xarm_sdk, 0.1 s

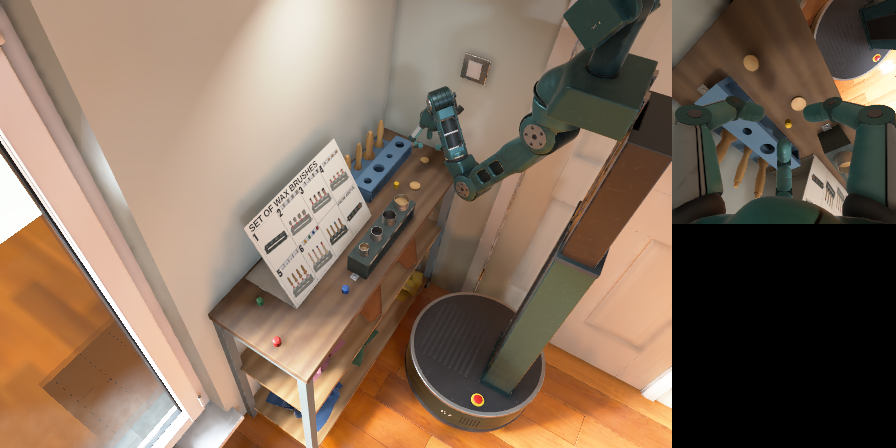R 421 -182 147, 0 0 -100, -41 91 0, 49, tips 0 -33 138, 28 16 137, -28 16 137. Base. Camera 18 1042 1233, 34 -54 -77, -84 -54 1
arm.set_servo_cartesian([421.1, -181.8, 147.3, 180.0, 0.1, -155.8])
arm.set_gripper_position(281)
arm.move_thumb(0.0, -33.2, 137.6)
arm.move_index(28.2, 16.3, 137.0)
arm.move_middle(-28.1, 16.2, 137.0)
base.move(0.0, 0.0, 0.0)

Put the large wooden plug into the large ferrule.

arm.set_servo_cartesian([421.0, -176.0, 139.2, 180.0, 0.1, -154.8])
arm.set_gripper_position(280)
arm.move_thumb(0.0, -32.2, 136.6)
arm.move_index(28.5, 16.3, 137.1)
arm.move_middle(-28.1, 16.1, 137.1)
